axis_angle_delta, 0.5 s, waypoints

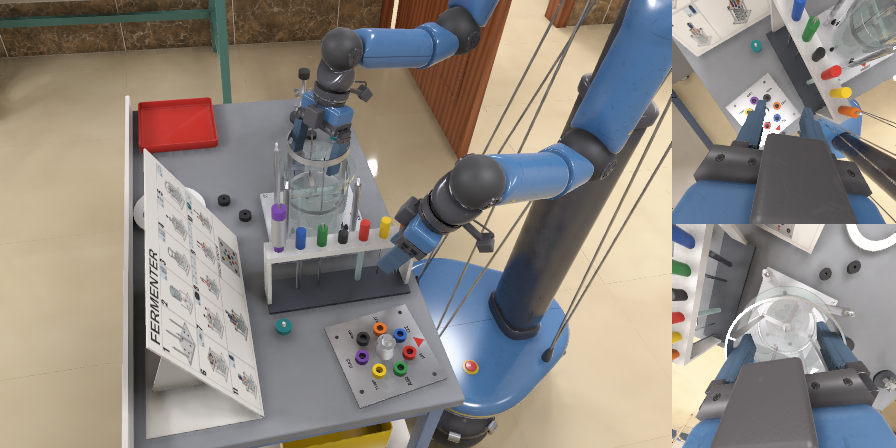R 545 7 199, 21 14 -97, 56 -83 0, 88. L 476 300 224, 33 -27 -91, -64 -77 0, 50. Base. Camera 772 900 959, -21 -66 -72, -97 23 7

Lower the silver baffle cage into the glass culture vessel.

right position: -0.1 -0.1 -7.0; gripper: 9.2
left position: 0.0 0.0 0.0
base: 0.0 0.0 0.0
